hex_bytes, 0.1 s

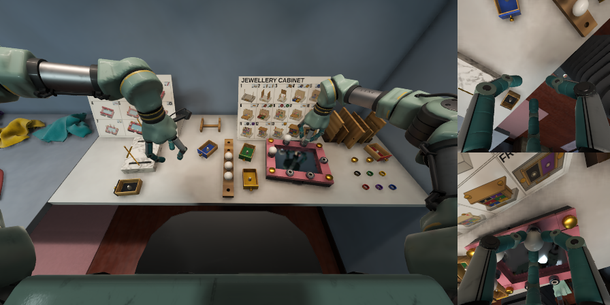R 355 499 495, 0 100 0, 51 0 -86, 27, tips 0 -22 146, 19 11 146, -19 10 146. L -192 392 320, 0 100 0, 94 0 -35, 46, tips 0 31 146, 26 -15 146, -27 -15 146. Base. Head 0 50. Camera 1379, 0 77 64, 100 0 0

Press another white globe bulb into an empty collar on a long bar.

7FC8007FA800800800EA08008008008008008008008008007FC8047FD800800800AD1800800800800800800800800800800800800800800
